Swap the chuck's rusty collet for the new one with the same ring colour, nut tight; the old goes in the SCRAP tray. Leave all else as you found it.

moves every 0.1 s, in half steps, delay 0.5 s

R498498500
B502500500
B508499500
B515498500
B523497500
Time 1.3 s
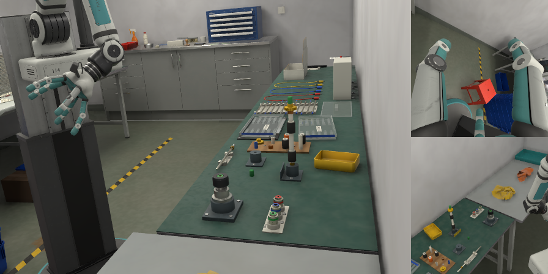C518 R378567541432552448444510582158t500410647i585472647m553573647r447573647l415472647e392440600

B530496500
B536496500
B540495500
R498500498 B544495500
B547494500
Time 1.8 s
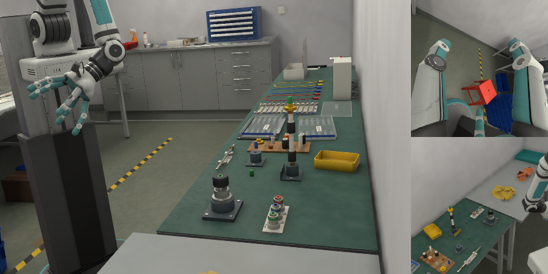C518 R380567538432552448444510582158t500410647i585472647m553573647r447573647l415472647e394440597

B549494500
B550494500
B550494500
B548494500
B545495500
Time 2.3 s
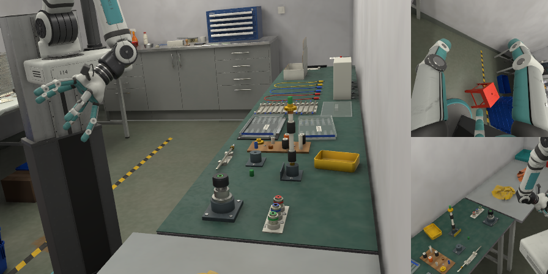C518 R393567520432552448444510582158t500410647i585472647m553573647r447573647l415472647e406440581

B541495500
B536496500
B530496500
B523497500
B516498500
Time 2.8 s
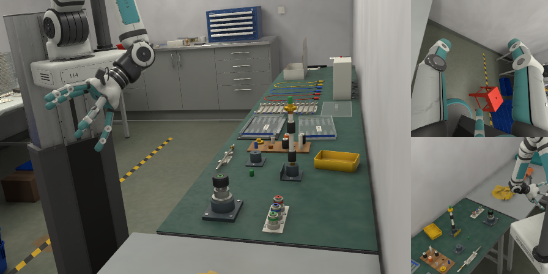C518 R408567497432552448444510582158t500410647i585472647m553573647r447573647l415472647e421440558

B509499500
hold
hold
hold
hold
